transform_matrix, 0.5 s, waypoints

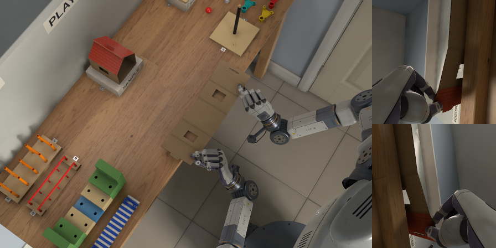R 526 -350 31, 88 -43 20, 9 56 82, 0, tips 15 40 124, 17 52 125, 6 44 69, -10 40 61, -21 40 55. L 521 -53 32, 85 49 17, -18 59 -79, 0, tips 15 -41 124, 16 -53 125, 6 -43 69, -10 -40 61, -21 -40 55. Base. Camera 306 327 1551, 19 -29 -94, -82 -57 1
right matrix: 0.467 0.091 0.880 0.526 0.706 0.561 -0.432 -0.350 -0.533 0.823 0.198 0.031; gripper: 0.000; thumb: 0.015 0.040 0.124; index: 0.017 0.052 0.125; middle: 0.006 0.044 0.069; ring: -0.010 0.040 0.061; little: -0.021 0.040 0.055
left matrix: 0.490 -0.181 0.853 0.521 -0.643 0.585 0.494 -0.053 -0.588 -0.790 0.170 0.032; gripper: 0.000; thumb: 0.015 -0.041 0.124; index: 0.016 -0.053 0.125; middle: 0.006 -0.043 0.069; ring: -0.010 -0.040 0.061; little: -0.021 -0.040 0.055
base: 0.000 0.000 0.000

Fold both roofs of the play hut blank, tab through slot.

right matrix: 0.475 0.038 0.879 0.544 0.541 0.776 -0.325 -0.336 -0.694 0.630 0.348 0.058; thumb: 0.017 0.061 0.115; index: 0.020 0.032 0.116; middle: 0.006 0.044 0.064; ring: -0.010 0.041 0.057; little: -0.021 0.041 0.052
left matrix: 0.514 -0.079 0.854 0.539 -0.440 0.831 0.341 -0.069 -0.737 -0.551 0.392 0.060; thumb: 0.017 -0.061 0.116; index: 0.020 -0.034 0.116; middle: 0.006 -0.043 0.064; ring: -0.010 -0.041 0.057; little: -0.021 -0.040 0.052
